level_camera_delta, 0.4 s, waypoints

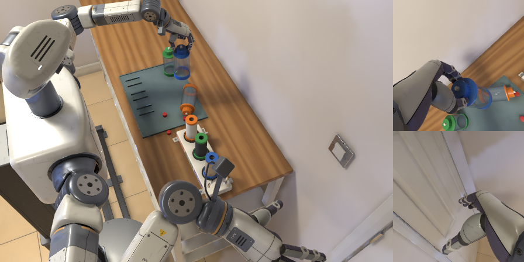R 184 602 218, 81 48 32, 43 -12 -90, 96, tips 15 -12 123, 21 106 124, 4 106 125, -13 107 122, -28 104 102. L -55 938 1101, 0 100 0, -97 0 -24, 34, tips 15 -21 124, 24 -70 126, 6 -70 125, -10 -42 56, -22 -42 51. Base. Camera 1269, 1 81 59, 100 -1 0

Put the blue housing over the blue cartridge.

R500500500 L530500397500518500485t502472492i498516496m500513496r500500500l501501501
